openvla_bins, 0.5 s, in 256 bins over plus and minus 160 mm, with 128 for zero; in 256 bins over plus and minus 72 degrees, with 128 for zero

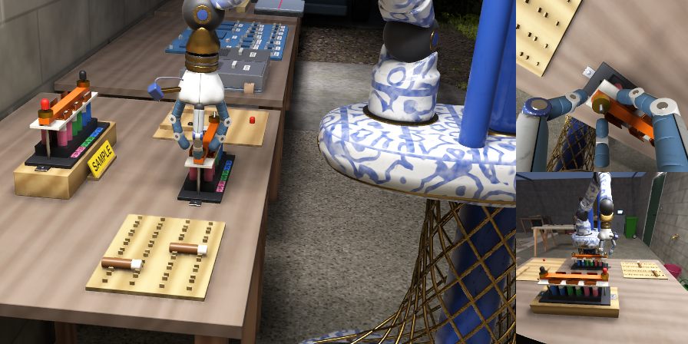R -111 -50 1261, -7 91 40, -3 -40 91, 44, tips 0 -30 147, 26 15 147, -26 15 147. Base. Camera 557, 5 -92 -39

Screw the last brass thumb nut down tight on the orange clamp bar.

128 128 128 134 37 88 79 128 128 128 128 128 128 128 128 128 128 128 128
